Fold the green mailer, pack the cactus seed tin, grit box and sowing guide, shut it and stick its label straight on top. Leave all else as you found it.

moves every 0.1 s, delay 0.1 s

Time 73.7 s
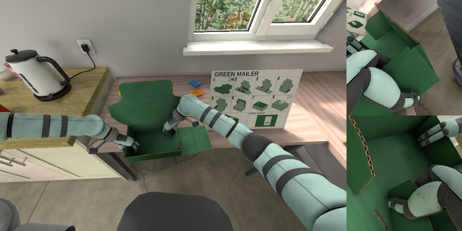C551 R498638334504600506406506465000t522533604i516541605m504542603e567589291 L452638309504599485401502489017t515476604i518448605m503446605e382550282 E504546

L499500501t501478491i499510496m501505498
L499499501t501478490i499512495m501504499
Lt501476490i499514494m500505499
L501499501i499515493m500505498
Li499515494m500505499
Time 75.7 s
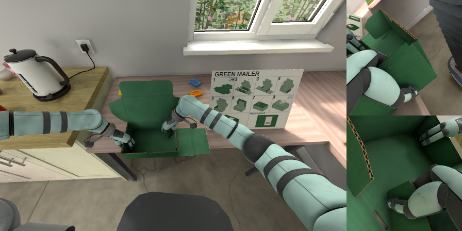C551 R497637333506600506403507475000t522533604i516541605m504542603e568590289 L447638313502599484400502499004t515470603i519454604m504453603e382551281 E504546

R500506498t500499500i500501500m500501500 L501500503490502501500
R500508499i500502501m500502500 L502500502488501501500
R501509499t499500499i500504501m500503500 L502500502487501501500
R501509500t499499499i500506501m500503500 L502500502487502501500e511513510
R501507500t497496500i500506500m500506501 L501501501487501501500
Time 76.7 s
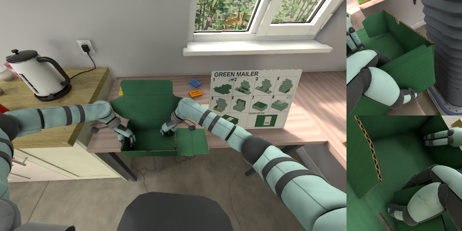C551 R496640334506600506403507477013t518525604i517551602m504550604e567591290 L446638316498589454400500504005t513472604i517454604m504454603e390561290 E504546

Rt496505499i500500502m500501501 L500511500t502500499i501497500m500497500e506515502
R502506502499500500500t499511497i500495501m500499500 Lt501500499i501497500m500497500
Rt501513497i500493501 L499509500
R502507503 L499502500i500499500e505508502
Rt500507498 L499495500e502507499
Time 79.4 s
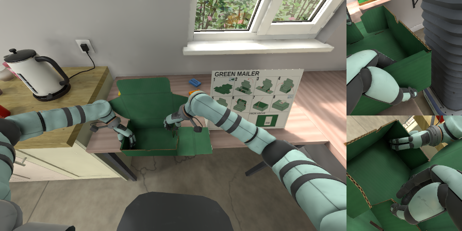C551 R501620328498600506401498513010t515529603i518553604m504551604e584591284 L447637314498586449400500505006t513469605i518450605m504450605e390564287 E504546

R525499487494515507500t499494501i500505501m500505501 L500500498499499500500i499512495
R525501487493515507500t499490501i500509501m500509501
R525501487494515507500t499496500i500504500m500503500 Li500511496
R525501487494514507500t499492500i500509500m500507500
R525501487494514506500t499497500i500503500m500502500
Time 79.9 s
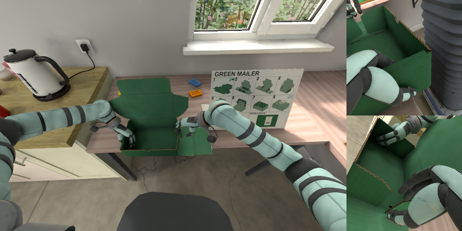C551 R514619321485599498410488542031t513519604i518563605m504561605e598596271 L447637314497586449400500505005t513468604i518452605m503451605e389564287 E504546

R524502486494515506500t500493500i500507500m500507500e518508469
R524502486494515507500t500497500i500503500m500503500e516508467
R524504487494515507500t500492500i500508500m500507500e515506467
R523506487494515506500t500497500i500503500m500502500e513505467
R522508487494515507500t500493500i500507500m500507500e510506465
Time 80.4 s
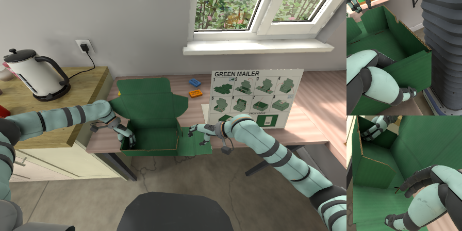C551 R527621314471596493428483567045t513512604i518571605m504568605e609599254 L446637314497586449400500504005t513468604i518452605m503451605e389564287 E504546

R522511488494515507500t500497500i500502500m500502500
R521513488494514506500t500493500i500506500m500507500
R521514488494514507500t500497500i500501500m500502500
R521514488494515507500t500495500i500502500m500504500
R520515488494515506500t500497500
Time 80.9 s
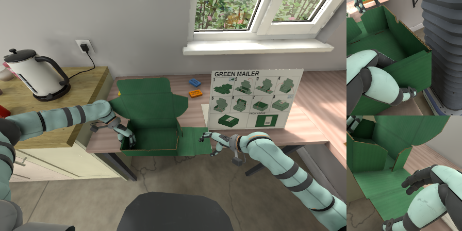C551 R539627308457590492452484586060t513504604i518578605m503575605e614602234 L446637314497586449400500504005t513468604i518452605m503451605e389564287 E504546

R520515488494515506500i499500500m500503500
R520514488494515507500
R520514488495515507500t500499500
R519515489495514506500e492503470
R511518493496508508500i501500500e493503482
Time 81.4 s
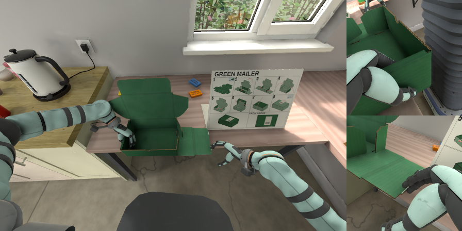C551 R550635302443582497481490598064t513501604i517578605m503578605e613602215 L446637314497586449400500504005t513468604i518452605m503451605e389564287 E504546

R502521497498502509500
R499523500498500510500
R499521500499499509500
R500512500500500505500
hold
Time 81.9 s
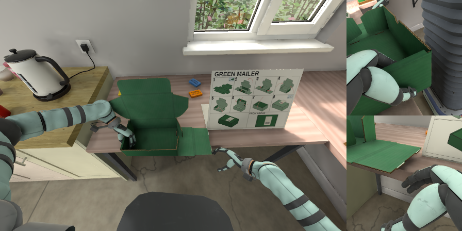C551 R552647300430571497488493599065t513500604i518578605m503578605e611604212 L446637314497586449400499505005t513468604i518452605m503451605e389564288 E504546

R499499499
hold
hold
L500500499
R501493499500500499500 L500500499499500501500
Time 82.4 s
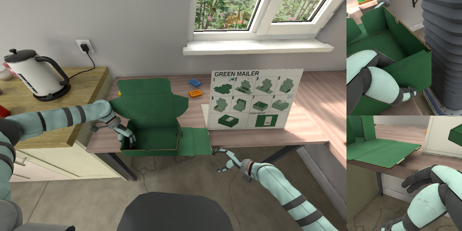C551 R552648300429571497489493599065t513500604i518578605m503578605e610604211 L446637314497586449400499504005t513468604i518452605m503451605e389564288 E504546

R503482499500501496500 L501500499499500503500
R502470501501502492500 L501500499500499504500
R498459504501502489500e506496505 L501500499500499505500
R487463511500500492500e499504519 L501500499499499504500
R470479520498497497500e490514537
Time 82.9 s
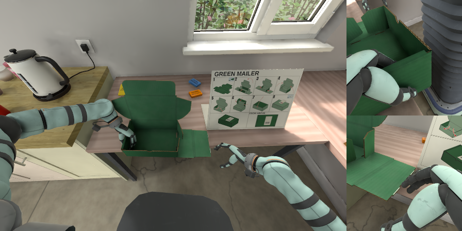C551 R552634302439579499490493599065t513500604i518578605m503578605e613602212 L447637314490586450400492505005t513468604i518452605m503451604e390563289 E504546

R459491527497495501500e482518548
R456496529497494502500e478517549
R456496527497494502500
R455496525497495502500
R453496519498496500500
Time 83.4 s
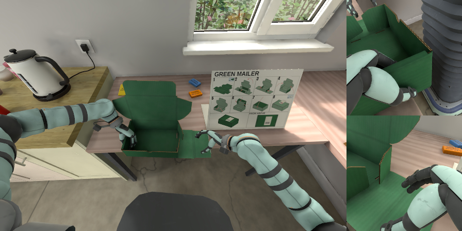C551 R529630316438578489481499598065t513500604i518578605m503578605e604609236 L447637314490586449401491504005t513469604i518452605m503451604e391563289 E504546

R450496509500498497500
R454497503501499496500
R463498503502498496500
R473498504502498496500
R480498503501498497500 Lt503479491i498511495m500505498
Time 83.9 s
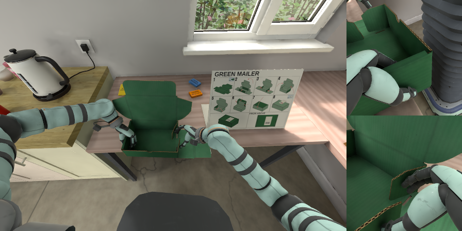C551 R506629321444581486476500597065t512500604i518578605m503578605e587614252 L447637314490586449400491504005t513468604i518452605m503451605e391563289 E504546

R494499501i499500501
R513499499500500502500e507500493
R531499496499501504500
R545500494498502506500
R552501489499503506500i501500499
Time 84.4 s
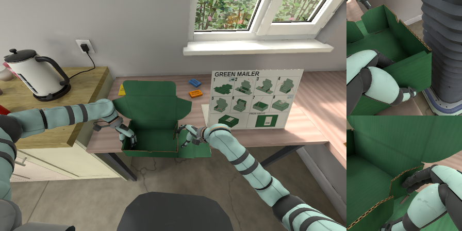C551 R512630321442580486476500597065t512500604i517578606m503578605e588614251 L447637314490586449400491504005t512468604i516452604m503451605e391563289 E504546

R551502482501505503500
R548503476502505500500
R546504472502505499500e526490453
R545505470503505498500
R544505470503506498500
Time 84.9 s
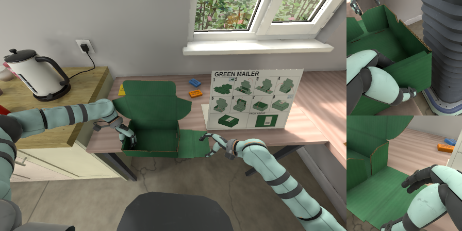C551 R539631310438579493485497599065t512500604i518578605m503578605e606608230 L447637314490586449400491504005t512468604i516452604m503451605e391563289 E504546

R537513474502505501500
R526527480501503506500
R514534487500501509500
R503531494500500509500
R498521499500500506500
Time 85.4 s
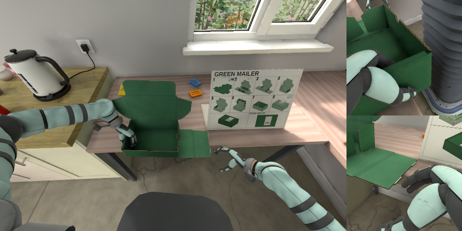C551 R553644299432573499491493599065t512500604i518578605m503578605e613601210 L447637314490586449400491504005t512468604i516452604m503451605e391563289 E504546

R498509500
hold
hold
hold
R492499499500500503500
R484500499499500506500e490509501
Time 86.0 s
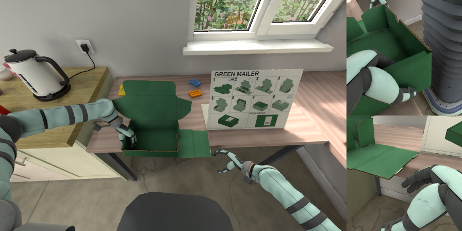C551 R552648299429570499492493599065t512500604i518578605m503578605e613602211 L447637314490586449400491504005t512468604i516452604m503451605e391563289 E504546

R475500498499499508500e486513502
R469500498499498510500e484514504
R466499499499498510500 Lt502479491i501511496
R464499501499497509500
R464498501500497508500i500500501
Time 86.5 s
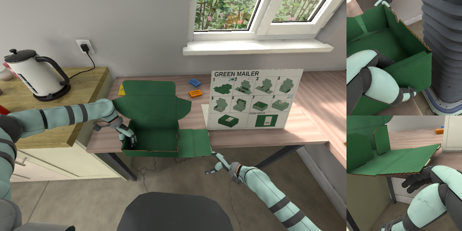C551 R536648299418557496490493599065t512500604i518578605m503578605e605608212 L447637314490586449400491504005t512468604i517452605m503451605e391563289 E504546

R468496501500496507500
R482485502502492501500
R497474504503487495500
R501472505505485493500
R499474505505484493500
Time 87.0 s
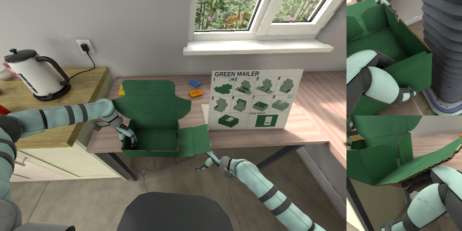C551 R526641300418555484475490596065t512500604i518578606m503578605e604610221 L447637314490586449400491504005t512468604i518452605m503451605e391563289 E504546

R496476505505484493500i500501499
R494479506506485493500i500501499
R492482506507485493500
R490484505507485494500
R488487505508485494500i501503499e495496530
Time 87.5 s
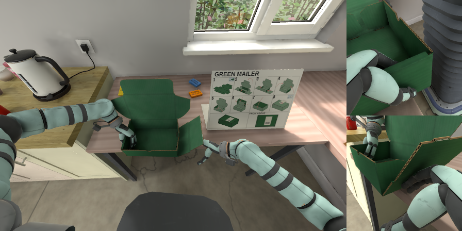C551 R523630303433568470447485583064t512500604i517576605m503578605e610604238 L447637314491586449400492504005t512468604i518452605m503451605e390563289 E504546

R486489505508485494500e492497529
R485490505508485494500i501504500
R486489505509485495500i501505500
R490486504510485496500i501505500
R495483503510485498500
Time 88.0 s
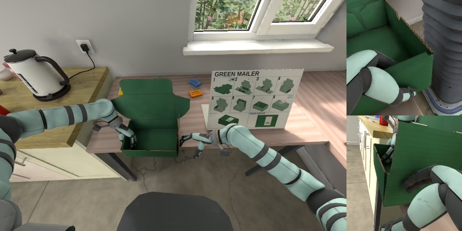C551 R516625305451580465424480562065t512500604i517577605m503578605e607601254 L447637314491586449400492504005t512468604i518452605m503451605e390563289 E504546

R496482502510485498500i501505500
R494483502510485498500
R489486503510485500500
R483489504510485501500t500501500i500503499m500501500
R479494504510484500500m501505500
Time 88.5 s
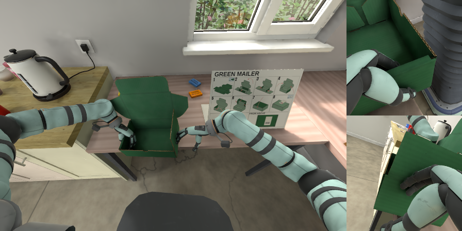C551 R513618308463587469410473533059t512500604i519574606m503570605e604596265 L446637314492586449400492503005t511469604i518453605m503450605e390563288 E504546

R477498504510484499500t500503500i499505499m501507500
R478506503508487499500t500504500i499506499
R479513502505490498500t500504500m501518502
R481514501503493498500i499515500
R499499500500500500500t500506500i498515501m500529506 L500499500500500500500t504475491m500504499
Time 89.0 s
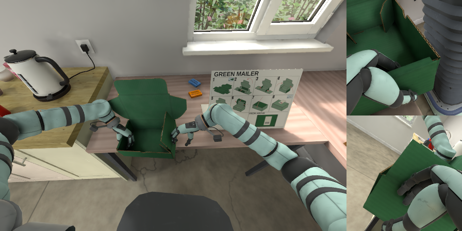C551 R506619311470592475405471507036t512504604i518558604m504548600e595596274 L444637314493586449400494502006t511474605i518457603m503454604e389563288 E504546

R500496499i498518501m500534506
Ri498513499m500530503
Ri499510499m500528501
Rm500529500 Lm501503498
R498501496499500497500t500497500i499512499m500533498
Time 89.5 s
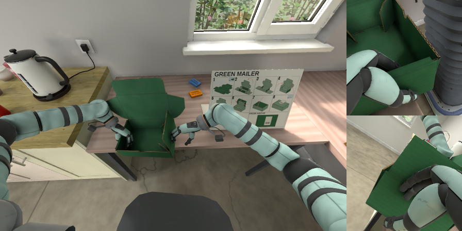C551 R508618311468592475405470509043t513510604i517570605m504562605e596596273 L443637314496586449400495501005t511473605i518456603m503454604e388563287 E504546

R504501491498502494500t500495500i499514499m500536497
R509501487498503492500t500496500i499510499
R512501486498504491500t500497500i500506499m500530495
R512497489497503492500t500498500i501496501m499522495 Lt502488496i499503498m500502499
R511490492498502495500i501493501m499514496 Lt500501500i500501500m500501500
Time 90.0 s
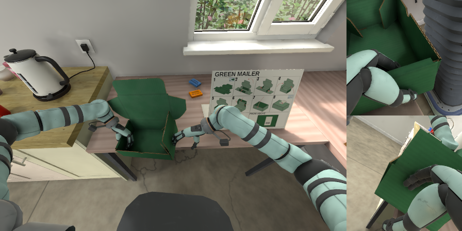C551 R514618306477594475403480514068t512505604i517583604m504588604e602593271 L444637314495586449400495502005t511472605i518456604m504453604e389563287 E504546

R509486495499501497500i501492501m499508497 Lt500502500i500500499m500500499
R507487497m500502499 Lt500502500i500499500m500499500
R504492498m500496501 Lt500502500i500498500m500498500
R501496499m500493502 Lt500502500i500498500m500498500
Rm500491502
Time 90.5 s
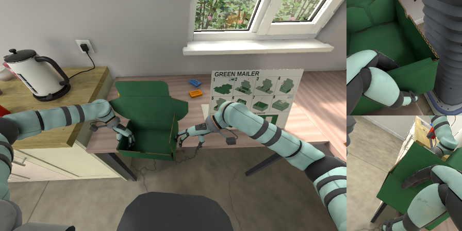C551 R517614304480594474403484516067t512504604i518575605m503594602e606588272 L445637314494586449400494502011t511475605i518453604m504451604e389563287 E504546

Rm500490502 Lt501502500
Rm500489501
Rm500488501 Lm500501500
Rm500490501
R501499499m500493501
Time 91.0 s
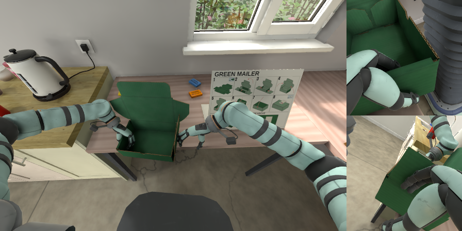C551 R517613304480594474403484516059t512504604i518575605m503577605e606588272 L445637314493586449400494502014t512477605i518453603m504450604e389563287 E504546

Rm500495500 Lt500499500
Rm500498500
hold
Rm500501500
Rm501502500 Lt501497500i500497502m499500502
Rm501503500 Li500500502m499502502
L500498499t501497499m500503501
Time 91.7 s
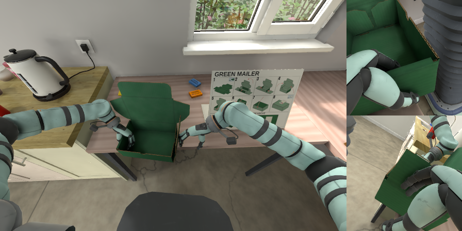C551 R518613304480594474403484516057t512504604i518575605m504572605e607588272 L445637314493586449400494502014t512477605i518451605m503451605e389563287 E504546

Rm500503500 Li500505500m500506500
L501497499i500506500m500506500
R501498504500498501500 Lm500501500
R503498509500496501500 L501497499t502486496i499506497m500503497
R504498511500495501500 L500498499500498500500t503475491i499511493m501506495
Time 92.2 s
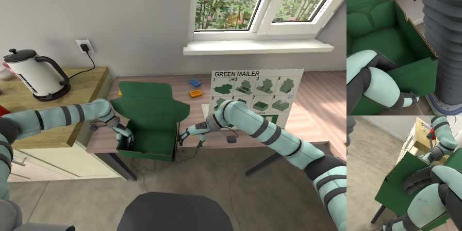C551 R518613306480594473402483514058t512504604i518575605m504575605e606588272 L445636314493586449400494502009t512476605i518457606m503455606e389562287 E504546

R504498511500495501500 L500498499500496500500t504469487i498515491m501509495
R503498511500495501500m499501500 L500498499500495500500t503472487m501509495
R503498511501495501500 L500499499500495500500m500510495
R503498511501495501500 L500499499500495500500t503473488
R503497510500496501500 L500499499500496500500i497516491
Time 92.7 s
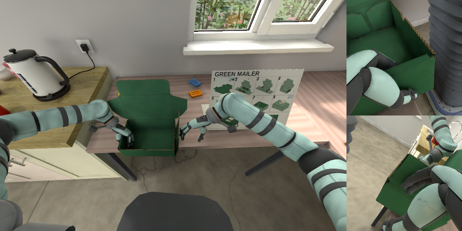C551 R520613313481594471402481505058t512504604i518575605m503575605e603586276 L445636314497586448400494495004t512472604i519457604m503455605e388562286 E504546

R502498505
R501498501501499500500 L501499499500499500500
R501499499m501500500
R501499499500500500500
L500498499
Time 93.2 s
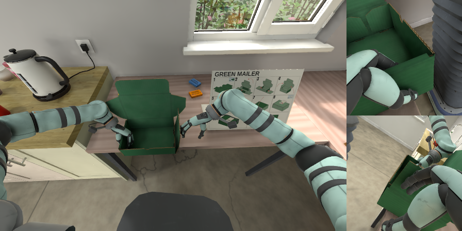C551 R520613315481594471402480501058t512504604i518575605m503575605e602585278 L445636314499586448401494492004t512473604i518457604m502455605e387562285 E504546

hold
hold
L501498498
hold
Rm500499499
L500498499
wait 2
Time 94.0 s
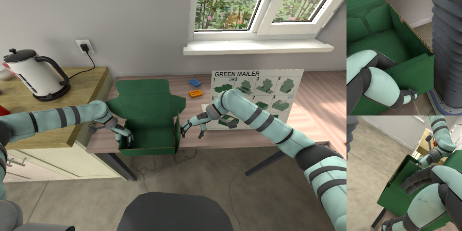C551 R520613315481594471402481502058t512504604i518575605m504574605e602585278 L445636314499586448401494492004t512473604i518457604m502455605e387562285 E504546

R494498498500500502500
R487497498500499504500m499501501
R479498499500499505500
R474499499500499506500
R472504498501499505500
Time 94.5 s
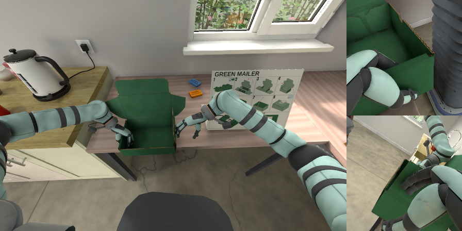C551 R513612315476592470403475501058t512504604i518575605m503574605e598587279 L445636314499586448401494492004t512473604i518457604m502455605e387562285 E504546

R474510498501499503500t500501500i500499500m501500500
R476515498501499501500t500502500i500498500m500501500
R479518498502498499500i500498500 Lt503472487i498515492
R485518498503499498500t500502500m500504501
R492514498503500498500m500504501
